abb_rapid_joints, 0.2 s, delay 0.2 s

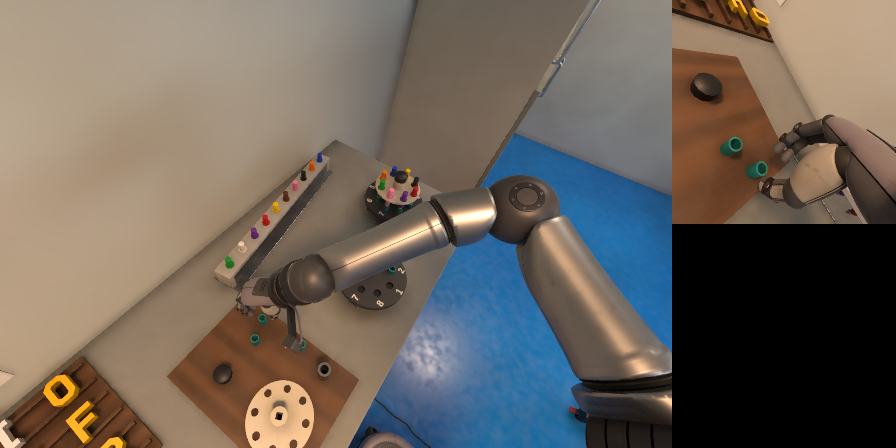R joints 108 42 54 100 -111 -37 52, 563 -93 53, 0 0 -100, 94 34 0, 28, tips 12 19 104, 20 60 105, 5 60 105, -8 34 55. Torso joints 770. Base. Camera 354 31 630, 30 -54 -79, -82 -57 8
MoveAbsJ [108.3,42.2,54.4,100.2,-111.4,-37.1,52.1], vmax, fine, tool0;
g_MoveTo 28.2;
Set_thumb [12.3,19.1,104.3];
Set_index [19.6,59.8,104.8];
Set_middle [5.4,60.0,105.1];
Set_ring [-8.4,33.6,55.4];
Set_torso [770.2];
Set_base [0.0,0.0,0.0];

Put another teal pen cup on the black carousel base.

MoveAbsJ [105.7,41.4,53.7,99.3,-115.2,-35.4,54.9], vmax, fine, tool0;
g_MoveTo 29.4;
Set_thumb [12.4,18.3,104.0];
Set_index [19.6,60.4,104.8];
Set_middle [5.4,60.6,105.0];
Set_ring [-8.4,33.6,55.5];
